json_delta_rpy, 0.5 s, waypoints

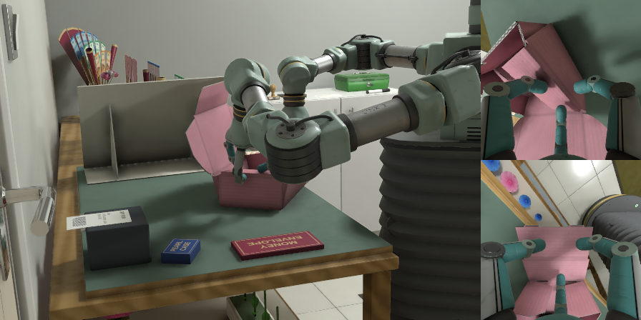R 492 -210 51, 0 4 -100, -85 52 2, 75, tips 0 -34 136, 30 17 137, -59 34 148. L 520 127 94, 14 -32 -94, 6 95 -31, 45, tips 0 30 133, 26 -15 132, -26 -15 133. Base. Camera 90 1405 439, 32 -92 -23, -95 -32 -4

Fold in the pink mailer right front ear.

{"right": {"position": {"x": 5.6, "y": 33.7, "z": 65.5}, "rotation": {"roll": 0.0, "pitch": 0.0, "yaw": 0.1}, "grip": 0.71, "thumb": {"thumb_x": 0.0, "thumb_y": -24.1, "thumb_z": 10.9}, "index": {"index_x": 20.3, "index_y": 12.5, "index_z": 9.5}, "middle": {"middle_x": 9.7, "middle_y": -5.1, "middle_z": -1.1}}, "left": {"position": {"x": -1.1, "y": -0.8, "z": -10.8}, "rotation": {"roll": 0.2, "pitch": -0.4, "yaw": -0.2}, "grip": 0.39, "thumb": {"thumb_x": 0.0, "thumb_y": -0.5, "thumb_z": 0.2}, "index": {"index_x": 16.3, "index_y": -1.5, "index_z": 8.1}, "middle": {"middle_x": -0.2, "middle_y": -0.2, "middle_z": 0.1}}}
